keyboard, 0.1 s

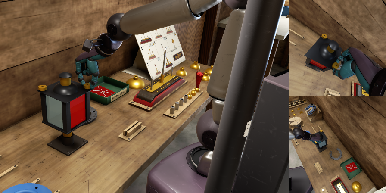R -153 432 891, 0 100 0, -82 0 57, 13, tips 14 26 124, 16 64 125, 7 45 70, -10 42 61, -21 40 56. Camera 665, 4 46 89, 100 -8 0

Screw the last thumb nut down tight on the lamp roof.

> z3 thumb -5 1 0 index 4 -1 0
